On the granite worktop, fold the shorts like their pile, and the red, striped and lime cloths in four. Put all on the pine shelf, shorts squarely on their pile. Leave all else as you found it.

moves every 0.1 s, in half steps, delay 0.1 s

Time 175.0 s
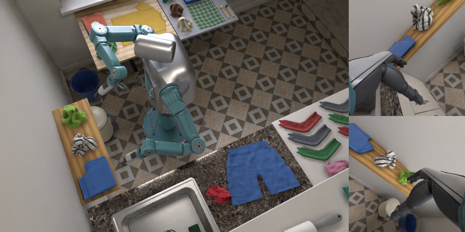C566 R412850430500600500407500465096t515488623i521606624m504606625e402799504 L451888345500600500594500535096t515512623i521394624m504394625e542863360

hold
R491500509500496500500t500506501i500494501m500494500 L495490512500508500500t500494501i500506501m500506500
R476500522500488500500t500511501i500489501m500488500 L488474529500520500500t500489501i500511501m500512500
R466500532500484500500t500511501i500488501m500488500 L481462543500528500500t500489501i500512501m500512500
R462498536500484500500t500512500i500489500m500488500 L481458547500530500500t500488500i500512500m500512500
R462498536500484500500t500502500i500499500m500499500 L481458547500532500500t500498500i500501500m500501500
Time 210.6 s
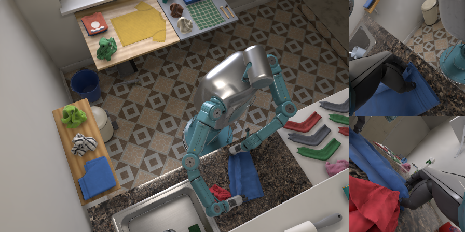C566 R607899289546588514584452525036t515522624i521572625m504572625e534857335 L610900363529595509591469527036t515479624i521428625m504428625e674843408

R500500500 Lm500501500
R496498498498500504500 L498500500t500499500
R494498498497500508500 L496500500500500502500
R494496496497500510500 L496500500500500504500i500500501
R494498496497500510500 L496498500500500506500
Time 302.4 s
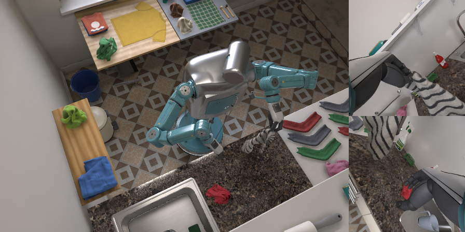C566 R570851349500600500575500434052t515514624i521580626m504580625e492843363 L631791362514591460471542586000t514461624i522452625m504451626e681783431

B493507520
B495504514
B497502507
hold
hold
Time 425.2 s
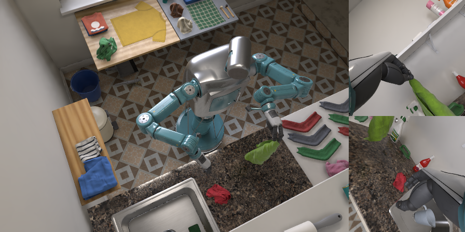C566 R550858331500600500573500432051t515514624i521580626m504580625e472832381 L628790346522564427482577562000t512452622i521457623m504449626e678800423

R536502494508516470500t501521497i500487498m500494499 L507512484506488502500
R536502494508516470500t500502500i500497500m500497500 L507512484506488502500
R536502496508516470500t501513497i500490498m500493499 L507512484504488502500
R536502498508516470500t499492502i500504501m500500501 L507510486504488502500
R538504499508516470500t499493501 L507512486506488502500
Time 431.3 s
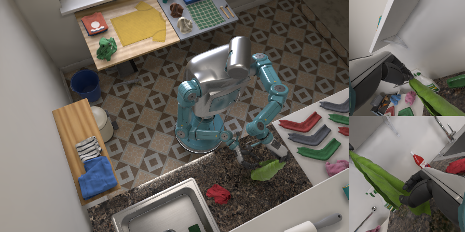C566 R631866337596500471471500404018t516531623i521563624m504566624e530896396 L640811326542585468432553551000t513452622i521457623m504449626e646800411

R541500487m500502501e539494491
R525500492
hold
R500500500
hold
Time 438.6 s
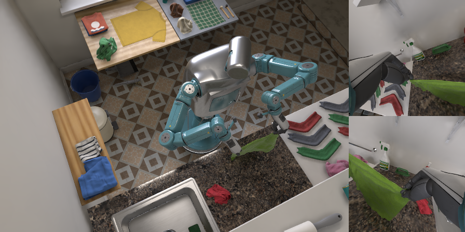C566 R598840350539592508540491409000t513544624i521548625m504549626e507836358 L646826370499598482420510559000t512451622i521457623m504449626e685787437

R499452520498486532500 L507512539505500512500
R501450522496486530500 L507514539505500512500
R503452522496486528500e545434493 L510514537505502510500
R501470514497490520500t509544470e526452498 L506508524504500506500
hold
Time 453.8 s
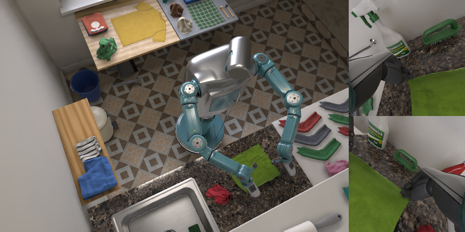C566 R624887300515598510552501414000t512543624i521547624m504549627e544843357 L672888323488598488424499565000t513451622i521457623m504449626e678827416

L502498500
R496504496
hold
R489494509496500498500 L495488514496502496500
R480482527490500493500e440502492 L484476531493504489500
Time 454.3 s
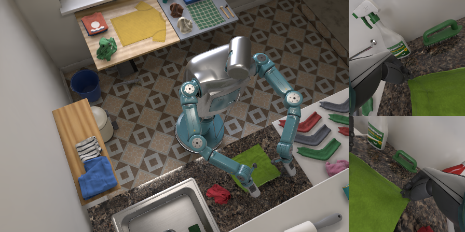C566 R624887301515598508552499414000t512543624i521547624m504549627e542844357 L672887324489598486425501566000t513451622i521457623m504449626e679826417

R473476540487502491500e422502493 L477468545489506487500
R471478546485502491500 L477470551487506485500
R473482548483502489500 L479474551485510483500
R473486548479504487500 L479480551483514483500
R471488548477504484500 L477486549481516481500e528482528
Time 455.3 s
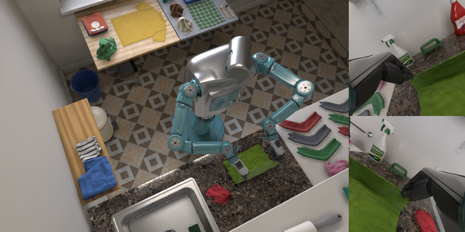C566 R613881323534590474543460419000t512542624i521546624m504549626e513851360 L660880347509590457445540573000t513450622i521457623m504449626e693819429

R473532546477504484500 L479534547475512484500e510538505
R473540546477506484500 L481540545477510486500e504546500
R475544544477506484500 L481544545477508486500e502560500
R477546543477504484500 L483546543477508488500e504572506
R475546540477504484500t511546469 L483546543475508488500e503582512
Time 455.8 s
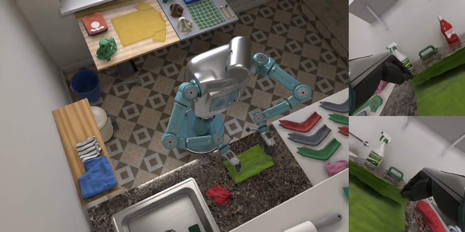C566 R607889334544577455533439428000t511542624i521545624m504549626e505864368 L655889358514577438457561567000t513450622i521457623m504449626e696830430

R477546543479504487500 L483544541477508488500e501584518
R482532531485504491500 L488532529483504491500
R491514515
R496504504498500498500 L502504502
hold
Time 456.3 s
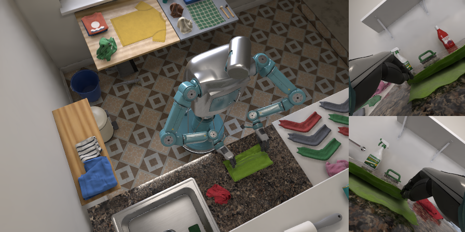C566 R604896340549567444525428435000t512542624i521545624m504549626e502874376 L652896364515567427464572559000t513450622i521457623m504449626e695845433

hold
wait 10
R491506507496500498500 L495506508496500498500
R485512517492500495500 L489512515492500495500e496532506
R478516523490500495500 L485516521490500495500e493542510
R478514523490500493500 L487514521488498495500e489542509
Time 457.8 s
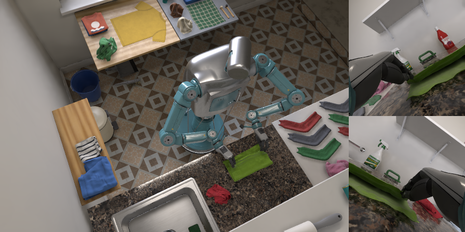C566 R603897342550564442524425438000t512542624i521545624m504550627e500875378 L650897366516565425465574557000t513450622i521457623m504449626e694851434

R481514521490500493500 L487514521488498493500e487540507
R483516521490500493500 L487516519490498493500e487538507
R487512513 L491510511492500495500
Ri497474483 L498504504496500498500
R496502502498500500500
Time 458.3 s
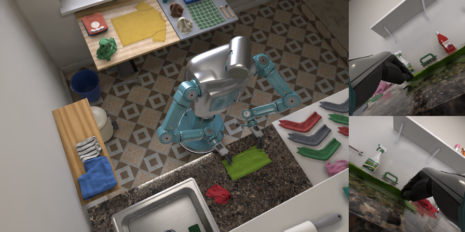C566 R599900346553558438520420443000t512541624i521545624m504550627e498877382 L647900370518558420467580550000t513450622i521457623m504449626e692858435

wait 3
L502500500
Rt511547469 Lt509463474i496526483
R498498502t509536479i498484490m501489492 L502496500t507474483i497516490m501511492
R498494502t505509495i500506500m500507498 L502492500t504502498i500494500m500494497e505506508
R496490502t503484500i501521503m499520499 L502490502t502526503i501476502m500483499e509508515
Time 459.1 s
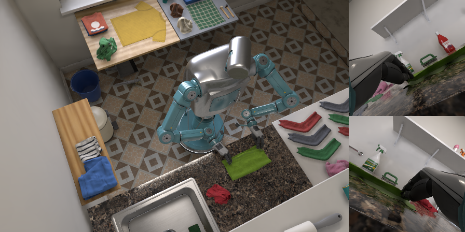C566 R599900346552557437520420443000t512542624i521546624m507551626e498877382 L647899370518558421467580550000t513450621i521456623m503448626e692858436

R496488504t504478501i501523502m498519499 L500490504t502531504i501476503m501482500e507508515
R498488506t503477501i499523500m498516500 L498488504t503536505i501477503m501480501e505506512
R497490508t501489500i499511499m499506500 L496490504t502515501i499489500m501491500e505510512
R495494510t500498500i500503500 L495494508t500502500m500498500e503512512
R493498514 L493498514i499498500e501516512
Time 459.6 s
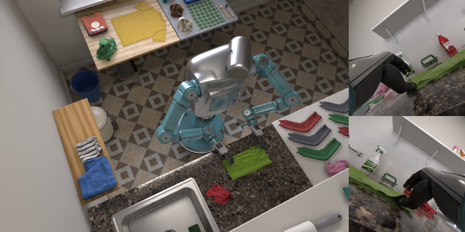C566 R599897347553557437520420443038t516520624i521574625m504573625e497877382 L647897371519558421467580550039t515482624i522430625m504426625e694860439

R491500521 L491500521e499518514
R488500523i500499500 L488500523m500501500e499520514
R491500515 L491500515t500499500
L496500506
hold
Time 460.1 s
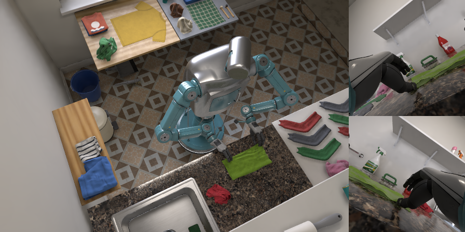C566 R596897352553557437520420443036t516521624i521572625m504573625e495877383 L644897375519558421467580550036t515479624i521428625m504428625e694864442

hold
hold
R502484498507500509500 L502488496512500501500e509494509
R504470494517502519500 L502476494524500502500e517488515
R507468490520502523500 L503474492530502502500
R509480487520500523500 L503484488530502502500
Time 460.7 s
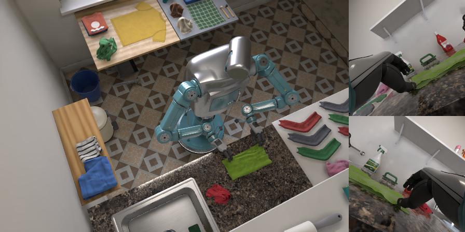C566 R597893351547566441526426438036t516521624i521572625m504573625e496874380 L645894375518566427466574559036t515479624i521428625m504428625e696861443

R513490485518500523500 L507492484528502502500
R519496485518500523500 L511498485528502502500
R527500484518502523500 L517502483530502500500
R531504482521502521500 L517504483530502500500
R529504484521502521500e550484467 L517506483530502502500e509466493
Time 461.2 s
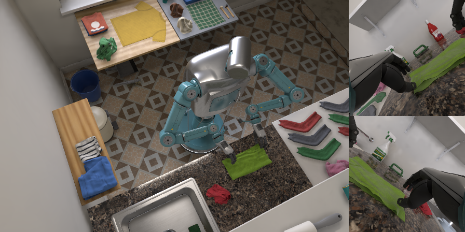C566 R601892347531583454539445426036t516521624i521572625m504573625e505871372 L647894372517583447467555577036t515479624i521428625m504428625e699854442

R521508487519500521500 L513510485528502502500e507468490
R513520491511500515500 L509516489518502501500
R506530494 L503524492
R502524498 L500518498
L500508500
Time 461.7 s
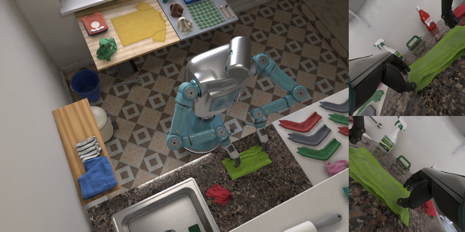C566 R604896345520591463544458421036t516521624i521572625m504573625e511870369 L650897369515591461468542585036t515479624i521428625m504428625e700851441

hold
hold
R500504500 L500504502
R498510500 L500514504
R498510502 L500518504
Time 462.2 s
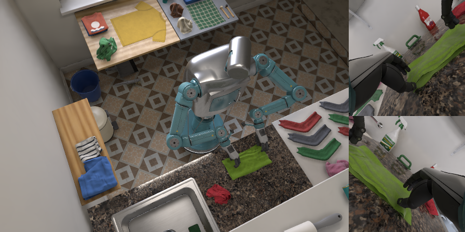C566 R605898345520591463544458421036t516521624i521572625m504573625e511870370 L649899370515591460468542585036t515479624i521428625m504428625e699852441

R500504502 L498514502
L500512500
L500508498
R500502498 L502506498t501504501
Lt501505501
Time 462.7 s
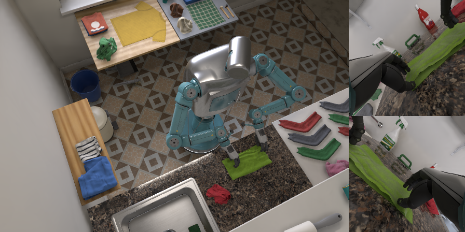C566 R604899345520591463544458421036t516521624i521572625m504573625e511871370 L649900370515591460468542585033t515475624i521428625m504428625e699853442

Lt501506501
L500506500
R500502500 Lt501506501
L500506500t500507501
hold
Lt501508501
Rt499500500
Lt501508501
R496500498 Lt501509501
R492502495
R490502495 L500506502
R490502495 Lt500509501
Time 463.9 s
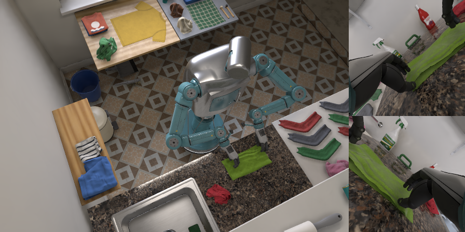C566 R603899345520591463544458421035t515522624i521572625m504573625e509871370 L649900370515591460468543585034t515477624i521428625m504428625e699853442

R490502495 Lt500510501
R490502495t500499500
R490502495
R490502495t499498500 L500506500
R490502495
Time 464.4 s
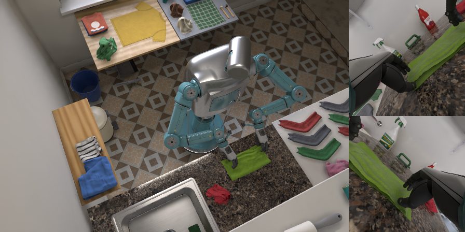C566 R601900344520591463544458421034t516523624i521572625m504573625e507870371 L649900370515590460468543585035t516478624i521428625m504428625e699853442

R490502495
R490502495t498497501 L500506502
R490502495 Lt499509501
R492502495 L500506502
R496502498
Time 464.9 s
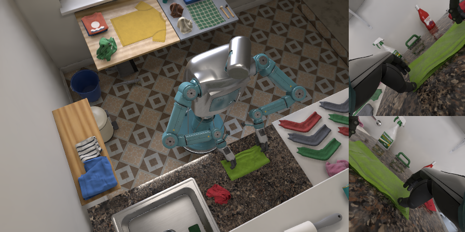C566 R599900343520591463544458421034t516523625i521572625m504573625e504869371 L649900370515590460468543585036t516479624i521428625m504428625e699853442

Rt498496500
Lt498507501
hold
Rt497496500
Rt497496500
R500496500 L500502502
R500484500t498496501 L500490502t498507500
R502474500 L500478500t498506500
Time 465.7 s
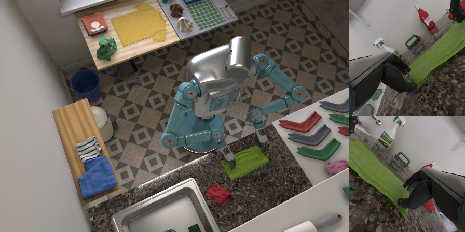C566 R598898343520591463544458421038t514519624i521572625m504573625e504869371 L649899370515591461468542585040t515483625i521428625m504428625e699852442

R502468500t501500500 L500470500t499501500
R500476500t502503500 L500474500t501495499
R500488500 L500488500t501494499
Rt501502500 Lt501495499
hold
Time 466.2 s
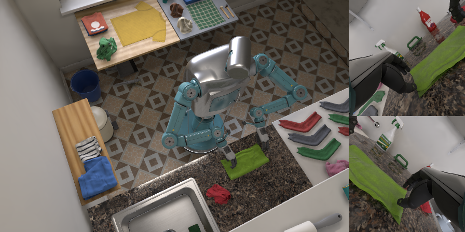C566 R598894343520591463544458421036t515521625i521572625m504573625e505867370 L649894370515591461468542585038t515480624i521428625m504428625e700851441

hold
R491484491506498502500 L499484490504512500500t500498500i500501500m500501500
R481466485510494505500 L495468480510524503500t500497500i500503500
R473458482510494507500 L490460475512530503500t501488498i500509498m500504499e518448505
R471460484510494507500 L484466475514532503500t500498500i500502500m500501500e510450499
R467462482512494507500 L480468473512532501500t500503501i500497501e504456494
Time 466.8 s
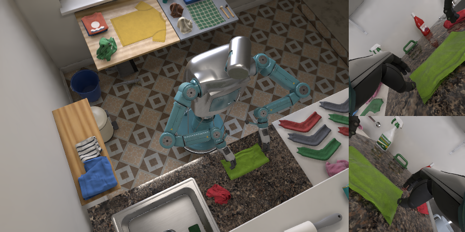C566 R594887340518593469548464420036t515521625i521572625m504573625e500860368 L648889366508593465482536591025t516472623i521434624m504430625e703842442

R465462482512494507500 L478472470512530503500i500495501e501462492
R463462484512494507500 L474480470512530503500e495466486
R463464484510494505500 L472486472512532501500t500501500m500499500
R465468486510494505500 L472492474510532499500
R469472488508494505500 L472494474508532499500
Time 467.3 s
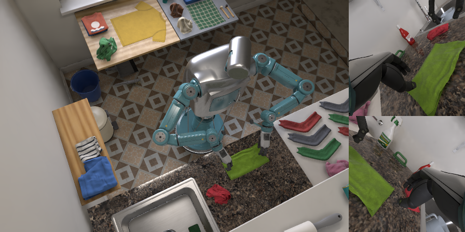C566 R586879337515596478554473420036t515521625i521572625m504573625e493851368 L641883360499596473505527596033t515477625i521429625m504430625e702834440

R469474488506494504500 L470496474508532499500
R467476488506494506500 L468496474508532497500
R465476488508494505500 L462496473506532496500
R463476489508494505500 L460498471506532496500
R461476489506496504500 L458498471508532497500e464472462
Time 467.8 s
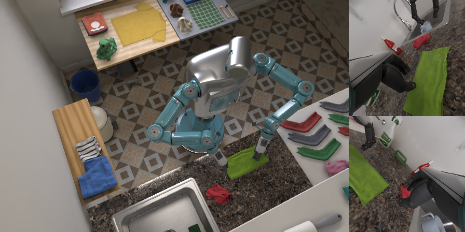C566 R576871334511598486559482422036t515521625i521572625m504573625e484842372 L632882353495598482536518592034t515477624i521429625m504429625e696827431

R463478489506496504500 L458496471508532497500e460472461
R463480489508494507500 L458498473506532498500e460484463
R465480490506494506500 L458500473506532498500
R465482490506494504500 L458500473506532496500
R463482489506494504500 L456500475506534496500
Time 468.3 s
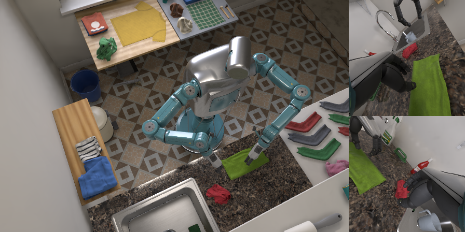C566 R567866331507599491564489424036t515521625i521572625m504573625e479837375 L621882346493599491561511579034t515477624i521429625m504429625e685825421

R455478489508492505500 L446506472506534494500
R447476488506492506500 L438514470504532494500
R445478488506492506500 L434526468504532494500
R447480490506490506500 L434536470505532492500
R448484493506490504500 L436544470503534492500
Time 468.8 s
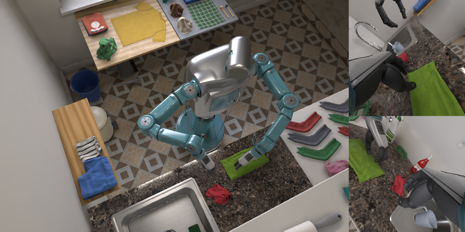C566 R554860329503600497570496428036t515521625i521572625m504573625e473833380 L606886338496600498581504558034t515477624i521429625m504429625e665834410

R452488493506492504500 L442544474502530494500
R470492496 L465530486502520496500
R488496499 L488512493
hold
hold
